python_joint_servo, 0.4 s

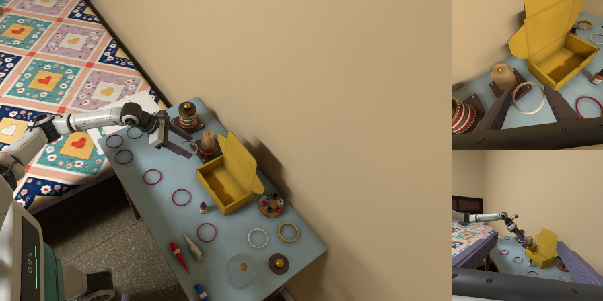R joints 24 26 25 129 -75 88 -20, 394 -165 1126, 36 93 -7, 93 -36 0, 128. L joints 28 61 -19 98 -115 59 1, 601 393 870, 68 -19 -71, -28 -96 0, 70. Torso joints 292. Base. Camera 438 -319 1871, 24 53 -81, 94 -32 7
right.servo_j([0.412, 0.456, 0.442, 2.243, -1.318, 1.528, -0.358])
right.gripper.move(0.128)
left.servo_j([0.489, 1.069, -0.339, 1.710, -2.004, 1.030, 0.015])
left.gripper.move(0.070)
torso.move(0.292)
base.move(0.000, 0.000, 0.000)

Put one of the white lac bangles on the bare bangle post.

left.servo_j([0.829, 0.899, -0.435, 1.344, -2.022, 1.142, -0.161])
left.gripper.move(0.067)
